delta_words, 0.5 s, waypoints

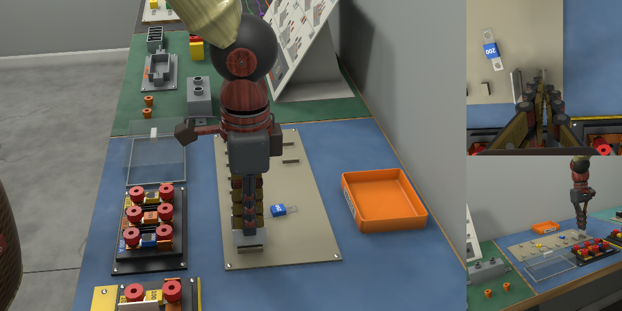R 2 518 562, 0 100 0, 8 0 -100, 2. Camera 583, -2 57 82, 100 4 0

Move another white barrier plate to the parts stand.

R down 9 away 1 tipnear 1 close 2
